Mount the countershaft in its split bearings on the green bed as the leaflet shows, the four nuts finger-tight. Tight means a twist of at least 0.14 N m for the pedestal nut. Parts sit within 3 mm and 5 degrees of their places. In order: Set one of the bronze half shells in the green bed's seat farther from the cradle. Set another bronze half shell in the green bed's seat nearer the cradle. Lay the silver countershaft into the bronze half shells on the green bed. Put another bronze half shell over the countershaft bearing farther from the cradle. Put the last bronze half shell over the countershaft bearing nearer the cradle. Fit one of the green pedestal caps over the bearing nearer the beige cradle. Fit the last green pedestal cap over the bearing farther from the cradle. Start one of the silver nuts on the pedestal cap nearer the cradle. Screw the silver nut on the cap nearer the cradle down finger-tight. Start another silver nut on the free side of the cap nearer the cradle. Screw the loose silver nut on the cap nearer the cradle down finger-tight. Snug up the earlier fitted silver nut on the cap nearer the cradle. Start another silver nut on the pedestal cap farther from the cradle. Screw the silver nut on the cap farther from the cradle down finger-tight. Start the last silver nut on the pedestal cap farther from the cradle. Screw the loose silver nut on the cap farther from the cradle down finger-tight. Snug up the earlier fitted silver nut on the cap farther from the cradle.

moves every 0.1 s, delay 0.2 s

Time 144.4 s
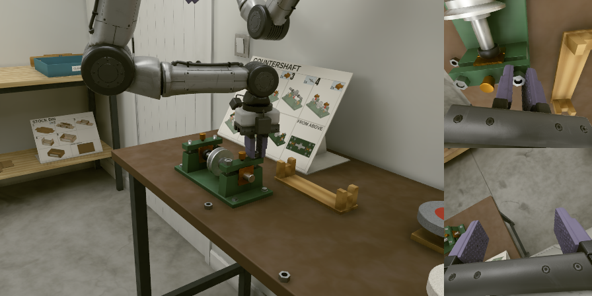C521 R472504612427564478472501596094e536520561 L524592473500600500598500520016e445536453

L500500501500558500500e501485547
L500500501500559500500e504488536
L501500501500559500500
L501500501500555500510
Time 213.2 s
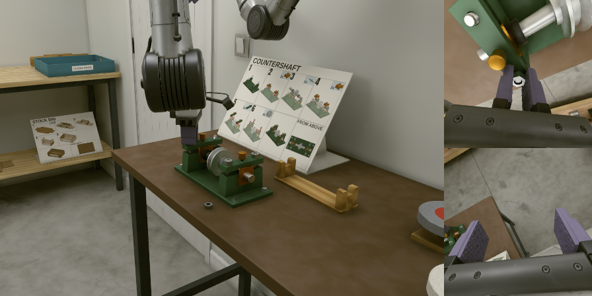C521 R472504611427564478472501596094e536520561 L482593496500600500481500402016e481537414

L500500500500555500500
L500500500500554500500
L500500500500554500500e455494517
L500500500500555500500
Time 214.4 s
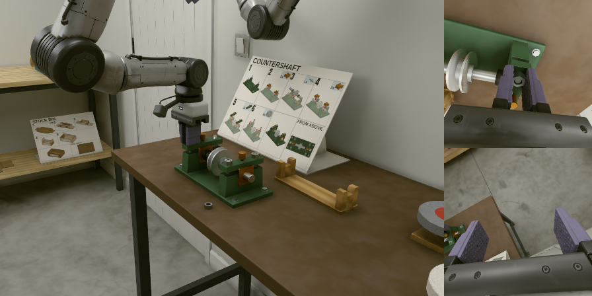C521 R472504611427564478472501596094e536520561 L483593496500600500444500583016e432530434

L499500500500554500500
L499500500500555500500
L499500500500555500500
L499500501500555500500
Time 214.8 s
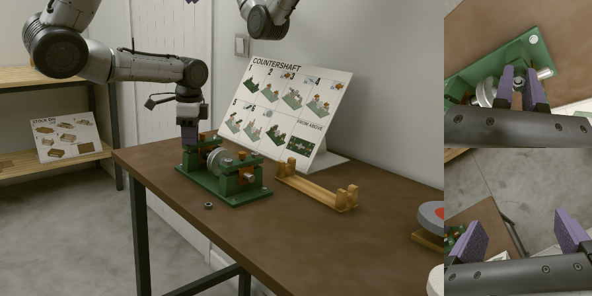C521 R472504612427564478472501596094e536520561 L483593495500600500518500598016e423525444

L499500501500554500500
L499500501500554500500
L499500501501555500500
L499500501501555500500
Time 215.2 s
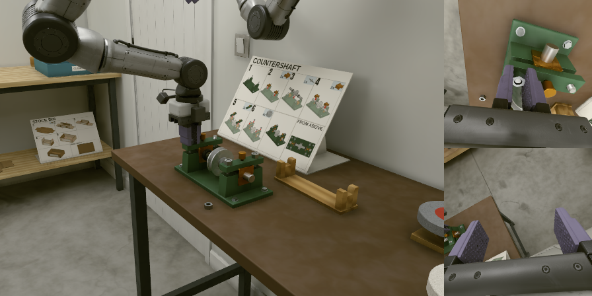C521 R472504611427564478472501596094e536520561 L483593495500600499582500557016e416520456

L499500501500551500500
L499500501500533501500
hold
L500500501500502500500
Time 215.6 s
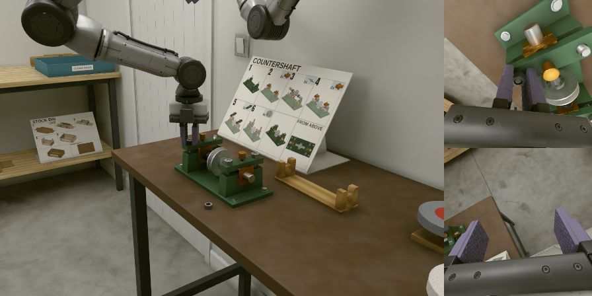C521 R472504612427564478472501596094e536520561 L482593495500600500599500484016e413513469

hold
hold
L500500501500500500510
L500500501501500500509
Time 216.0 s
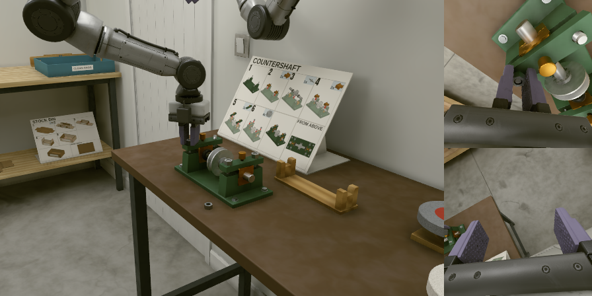C521 R472504611427564478472501596094e536520561 L482593495500600500596500472016e413511471

hold
hold
hold
hold
L501499501500499500500
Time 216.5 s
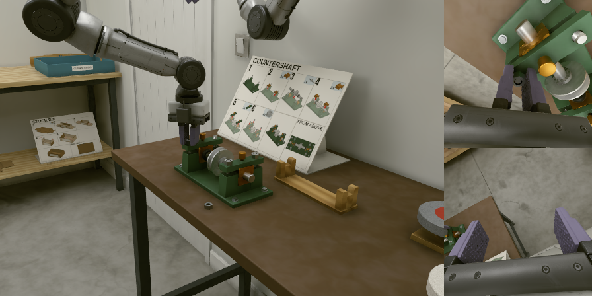C521 R472504612427564478472501596094e536520561 L482593495500600500596500472016e413511471

hold
hold
hold
L501492497500495500506
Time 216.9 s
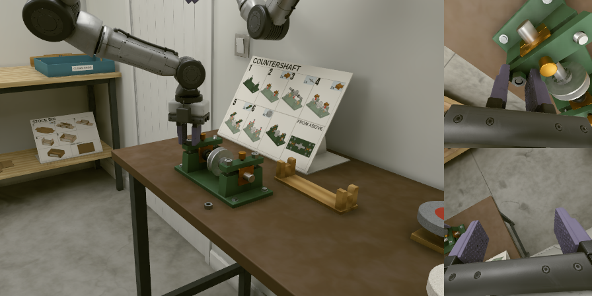C521 R472504611427564478472501596094e536520561 L482593495500600500596500473025e413511471

L502485492500487500500
L504487485500476500500
L506494479500467500500
L507500475500461500500
L507503474500459500500
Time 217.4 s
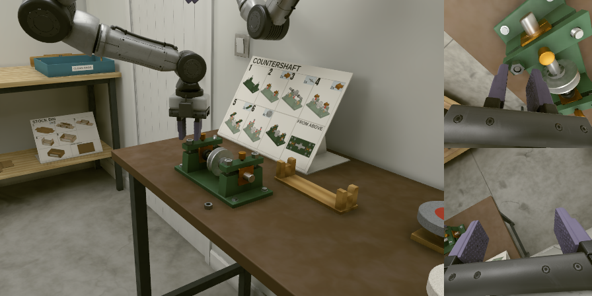C521 R472504612427564478472501596094e536520561 L483589492500600500600500490031e412512467

L507506474500459500500
L507507474500459500500
L506509474500458500500
L506509474500458500500
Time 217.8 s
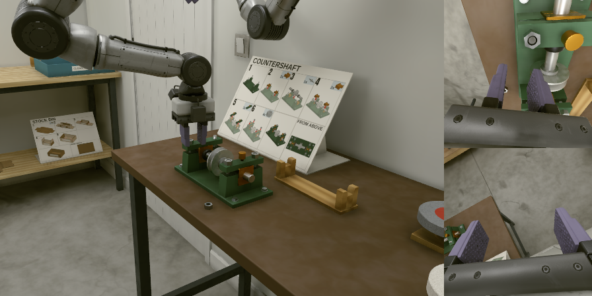C521 R472504611427564478472501596094e536520561 L486589482500600500589500546031e415519450

L507510474500459500500
L507511474500459500500
L507511475500458500500
L507512474500458501500e516503465
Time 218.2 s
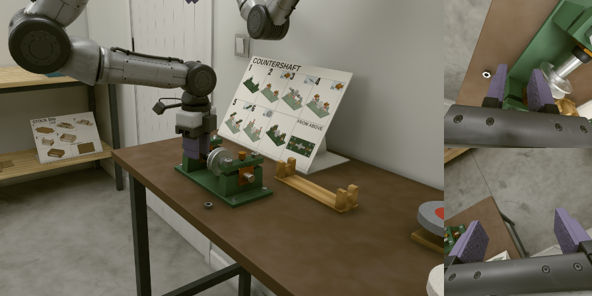C521 R472504611427564478472501596094e536520561 L489593471500600500548500588031e421524433

L507513474500459501500
L507513475500459500500
L507514474500459500500
L506515475500460500500
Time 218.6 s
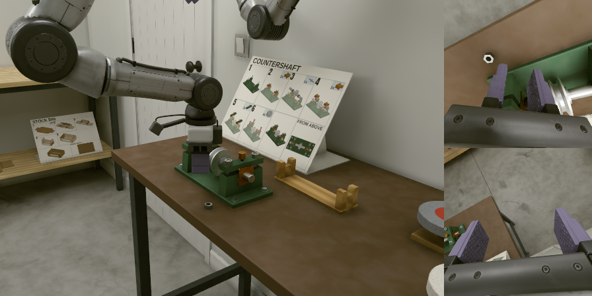C521 R472504612427564478472501596094e536520561 L492598461500600500490500600031e428525418

L506514478501464500500
L504511482501470500500
L503507489500483500500
L501502497500494500500
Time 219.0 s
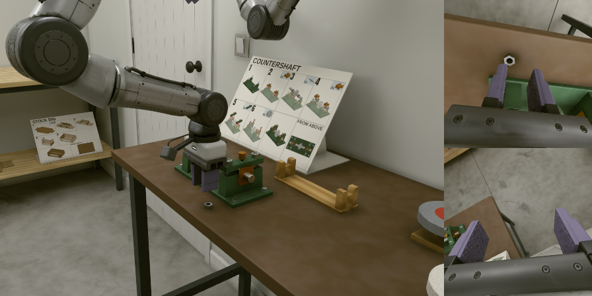C521 R472504611427564478472501596094e536520561 L495604451500600500439500579031e436524404

hold
L500500500
L500502499
L501511501500499500500
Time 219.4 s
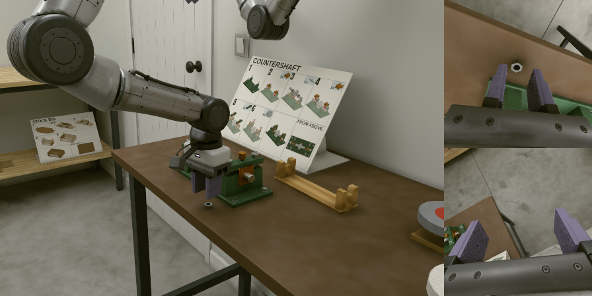C521 R472504612427564478472501596094e536520561 L495606448500600500427500568031e439524401

L502520501
L502523501500499500500
L500519500
L499511500
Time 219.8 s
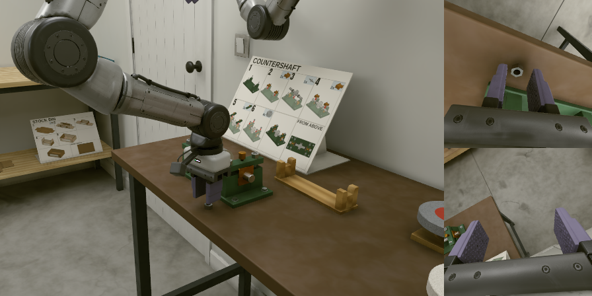C521 R472504611427564478472501596094e536520561 L496610448500600500426500568031e441525402

hold
hold
L501500500500500500469
hold
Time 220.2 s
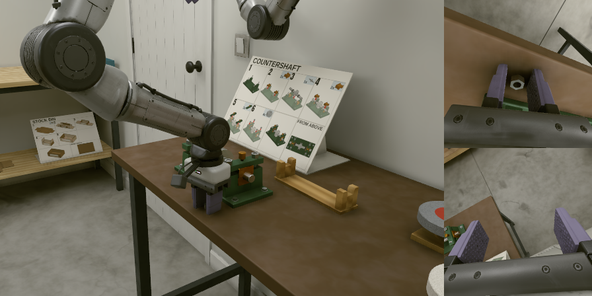C521 R472504611427564478472501596094e536520561 L496615448500600500426500567031e442527403

hold
hold
hold
hold
hold
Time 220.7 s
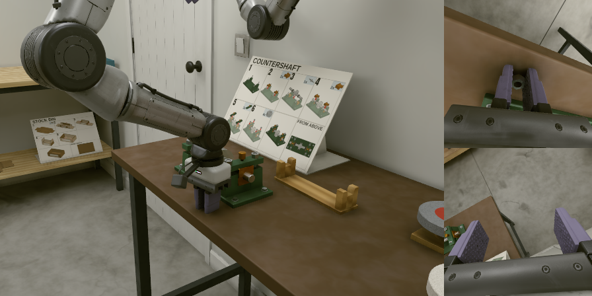C521 R472504611427564478472501596094e536520561 L496615448500600500426500567016e443527403

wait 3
L500487501
L500474504500502500500
L499462509500505500500e486494501
L500456516500510500500
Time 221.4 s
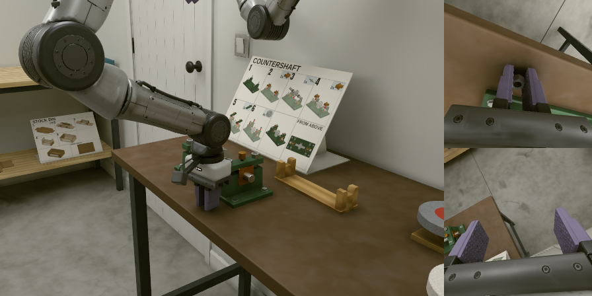C521 R472504612427564478472501596094e536520561 L496612448500600500426500568016e442526403

L500455527500515500500
L502459536500520500500
L502465545500525500500
L502472550500528500500
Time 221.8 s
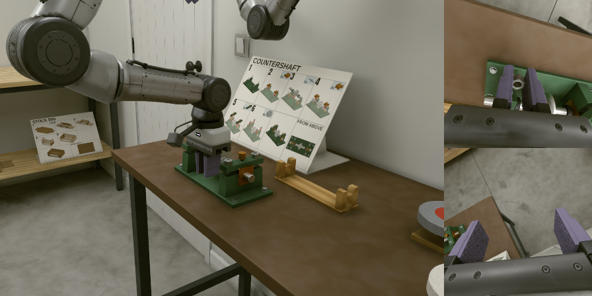C521 R472504611427564478472501596094e536520561 L496594456500600500438500579016e436525405

L502480553500530500500
L502486555500530500500
L502492556500531500500
L502498556500531500500
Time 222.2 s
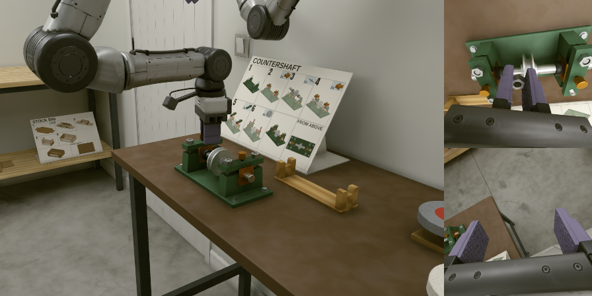C521 R472504611427564478472501596094e536520561 L497584477500600500474500597016e434530423

L502504554500531500500
L502509549500528500500
L501515536500520500500
L501518521500512500500
